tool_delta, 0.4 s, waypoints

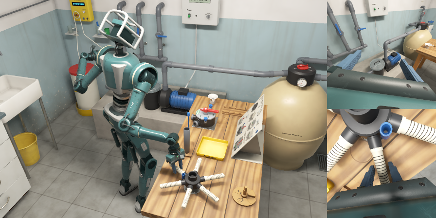R 34 1223 1193, 12 98 -15, -77 -1 -64, 39. L -508 915 2229, 82 20 54, 48 28 -83, 110. Base. Camera 2058, -2 55 83, 100 4 0

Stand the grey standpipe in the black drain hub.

R553474357514539467523 L500500500
